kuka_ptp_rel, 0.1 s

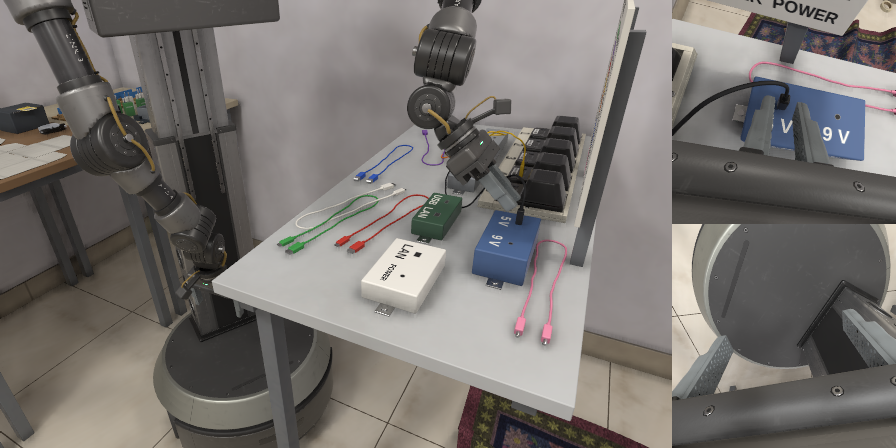R joints 21 -3 -124 38 -27 -16 9, 130 -71 506, -20 6 -98, -76 -64 11, 110. L joints 75 33 -114 86 -49 -55 -12, 638 343 893, 62 35 -71, 49 -87 0, 20. Torso joints 856. Base. Camera 1084 -253 1239, -76 43 -48, 51 86 -4

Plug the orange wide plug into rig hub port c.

R: PTP_REL {A1 0.04, A2 0.03, A3 0.02, A4 0.07, A5 -0.04, A6 0.00, A7 0.02}
L: PTP_REL {A1 2.39, A2 1.25, A3 0.74, A4 4.62, A5 -5.22, A6 1.74, A7 2.16}
